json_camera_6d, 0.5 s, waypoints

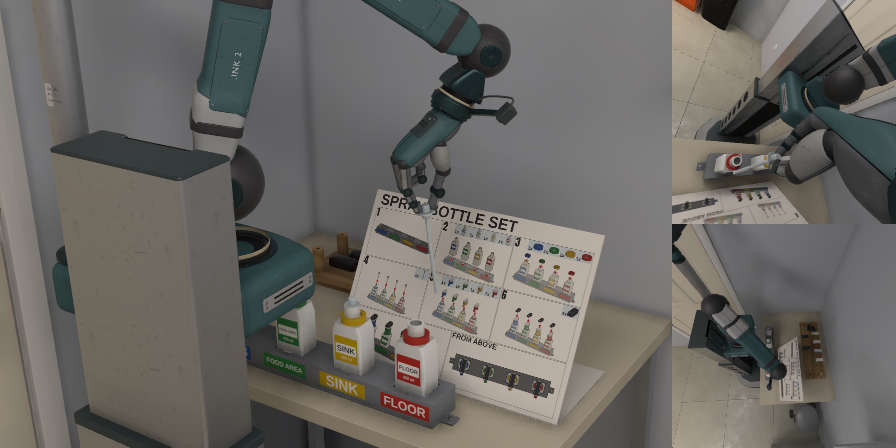R 129 -30 1503, 11 87 48, -94 24 -22, 2, tips 15 33 124, 16 56 125, 7 45 64. Base. Camera 889, -4 -93 -38
{"arm": {"position": [0.129, -0.030, 1.503], "rotation": [0.308, 0.432, -0.847, -0.945, 0.243, -0.220], "gripper": 0.002, "thumb": [0.015, 0.033, 0.124], "index": [0.016, 0.056, 0.125], "middle": [0.007, 0.045, 0.064]}, "base": [0.000, 0.000, 0.000]}

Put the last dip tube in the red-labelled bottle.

{"arm": {"position": [0.117, -0.002, 1.505], "rotation": [0.275, 0.447, -0.851, -0.961, 0.141, -0.236], "gripper": 0.000, "thumb": [0.016, 0.041, 0.122], "index": [0.017, 0.049, 0.123], "middle": [0.007, 0.044, 0.064]}, "base": [0.000, 0.000, 0.000]}
